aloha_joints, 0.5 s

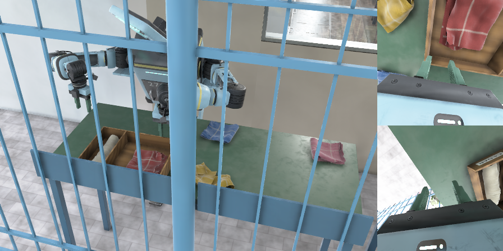R joints 127 61 -77 114 100 -105 -110, 455 -301 139, 0 1 -100, 25 97 1, 58. L joints 128 32 -84 97 97 -99 64, 522 140 116, 0 0 -100, -3 -100 0, 41. Torso joints 344. Base. Camera 1873 616 1170, -79 -22 -58, -27 96 0
[2.235, 0.562, -1.465, 1.694, 1.690, -1.725, 1.112, 0.38, 2.222, 1.061, -1.344, 1.996, 1.751, -1.828, -1.921, 0.53, 0.344, 0.000, 0.000, 0.000]

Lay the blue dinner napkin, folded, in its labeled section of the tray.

[2.222, 0.877, -1.424, 1.988, 1.742, -1.760, 1.059, 0.47, 2.223, 1.060, -1.344, 1.996, 1.752, -1.830, -1.920, 0.53, 0.344, 0.000, 0.000, 0.000]
